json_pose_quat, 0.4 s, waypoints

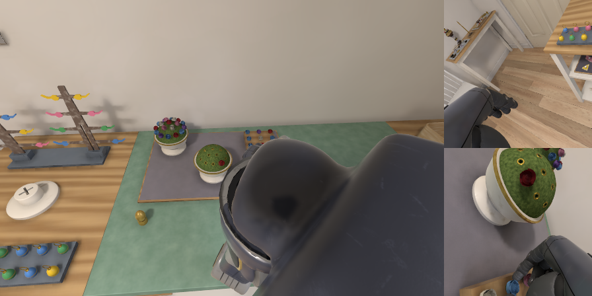R 224 -582 51, -7 -34 -94, 98 -21 0, 8, tips 15 30 124, 15 63 126, 6 44 73, -10 40 65, -21 39 59. L 422 443 294, 0 0 -100, -100 0 0, 96, tips 15 12 123, 21 -106 124, 4 -106 125, -13 -107 122, -28 -104 102. Base. Head -60 43. Camera 73 -71 638, 36 -63 -68, -87 -50 0
{"right": {"position": [0.224, -0.582, 0.051], "rotation": [0.110, 0.767, 0.618, -0.135], "gripper": 0.008, "thumb": [0.015, 0.030, 0.124], "index": [0.015, 0.063, 0.126], "middle": [0.006, 0.044, 0.073], "ring": [-0.010, 0.040, 0.065], "little": [-0.021, 0.039, 0.059]}, "left": {"position": [0.422, 0.443, 0.294], "rotation": [0.001, 0.707, -0.707, 0.000], "gripper": 0.096, "thumb": [0.015, 0.012, 0.123], "index": [0.021, -0.106, 0.124], "middle": [0.004, -0.106, 0.125], "ring": [-0.013, -0.107, 0.122], "little": [-0.028, -0.104, 0.102]}, "base": [0.000, 0.000, 0.000], "head": [-1.051, 0.751]}

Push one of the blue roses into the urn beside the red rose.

{"right": {"position": [0.224, -0.582, 0.081], "gripper": 0.004, "thumb": [0.015, 0.033, 0.123], "index": [0.015, 0.060, 0.125], "middle": [0.006, 0.044, 0.071], "ring": [-0.010, 0.041, 0.063], "little": [-0.021, 0.040, 0.056]}, "left": {"position": [0.422, 0.443, 0.293]}, "base": [0.000, 0.000, 0.001], "head": [-1.048, 0.751]}
